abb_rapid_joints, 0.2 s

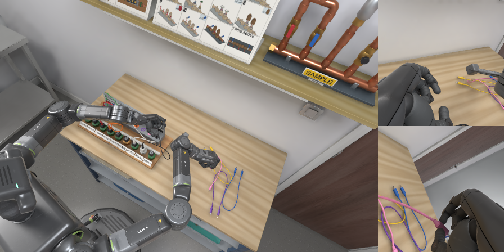R joints 88 27 -92 69 30 -102 77, 630 -324 1029, -4 -50 -87, 69 -65 34, 1, tips 17 34 106, 19 56 108, 7 45 63, -10 42 56, -22 42 51. L joints 79 26 -66 95 55 -61 87, 567 -38 1118, 5 -68 -73, -100 -8 1, 13, tips 18 -28 106, 18 -67 108, 7 -44 74, -10 -40 66, -21 -39 60. Torso joints 331. Base. Camera 151 -430 2035, 49 28 -83, 63 -77 10
T_ROB_R: MoveAbsJ [87.7,27.1,-92.1,68.9,29.7,-101.7,77.0], vmax, fine, tool0;
T_ROB_R: g_MoveTo 1.1;
T_ROB_R: Set_thumb [17.4,34.4,106.2];
T_ROB_R: Set_index [18.9,56.3,108.1];
T_ROB_R: Set_middle [6.7,44.7,62.5];
T_ROB_R: Set_ring [-10.0,42.0,56.4];
T_ROB_R: Set_little [-21.7,41.6,51.3];
T_ROB_L: MoveAbsJ [79.1,25.9,-66.3,95.2,55.3,-61.0,87.4], vmax, fine, tool0;
T_ROB_L: g_MoveTo 12.5;
T_ROB_L: Set_thumb [17.9,-27.6,106.4];
T_ROB_L: Set_index [17.7,-66.6,107.6];
T_ROB_L: Set_middle [6.5,-43.7,74.4];
T_ROB_L: Set_ring [-10.1,-40.1,66.2];
T_ROB_L: Set_little [-21.3,-39.1,60.0];
Set_torso [331.3];
Set_base [0.0,0.0,0.0];

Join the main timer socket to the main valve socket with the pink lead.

T_ROB_R: MoveAbsJ [91.6,29.3,-95.3,74.3,26.3,-97.9,76.6], vmax, fine, tool0;
T_ROB_R: g_MoveTo 0.0;
T_ROB_R: Set_thumb [18.5,40.4,104.0];
T_ROB_R: Set_index [19.8,50.7,105.5];
T_ROB_R: Set_middle [6.7,44.7,62.4];
T_ROB_R: Set_ring [-10.5,41.5,56.9];
T_ROB_R: Set_little [-21.1,40.7,52.1];
T_ROB_L: MoveAbsJ [79.3,25.9,-66.2,95.2,55.3,-61.1,87.4], vmax, fine, tool0;
T_ROB_L: g_MoveTo 12.6;
T_ROB_L: Set_thumb [17.8,-27.4,106.5];
T_ROB_L: Set_index [17.7,-66.1,107.5];
T_ROB_L: Set_middle [6.5,-43.7,74.5];
T_ROB_L: Set_ring [-10.2,-40.0,65.8];
T_ROB_L: Set_little [-21.1,-39.3,59.2];
Set_torso [330.4];
